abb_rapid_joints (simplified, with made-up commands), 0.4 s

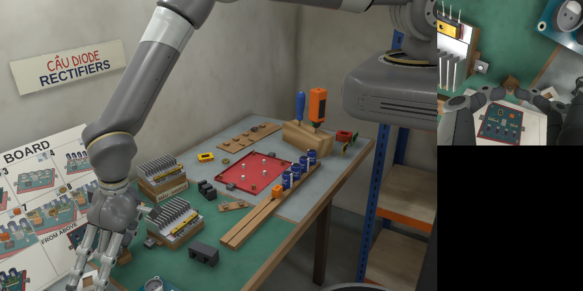R joints -33 71 24 77 -59 41 -38, 518 485 31, 13 4 -99, -31 95 0, 14, tips 0 -20 158, 30 125 156, 0 17 160, -30 124 158. Torso joints 911. Base. Camera -41 796 570, 56 -70 -44, -80 -60 -7
MoveAbsJ [-32.8,71.4,24.3,76.6,-59.3,41.5,-38.5], v10, fine, tool0;
g_MoveTo 14.1;
Set_thumb [0.0,-20.1,158.1];
Set_index [30.3,125.0,156.4];
Set_middle [0.0,17.3,160.0];
Set_ring [-30.3,123.8,157.8];
Set_torso [910.8];
Set_base [0.0,0.0,0.0];

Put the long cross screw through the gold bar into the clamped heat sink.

g_MoveTo 3.8;
Set_thumb [0.0,-15.1,158.1];
Set_index [30.3,124.9,156.5];
Set_middle [0.0,12.3,160.0];
Set_ring [-30.3,124.5,157.0];
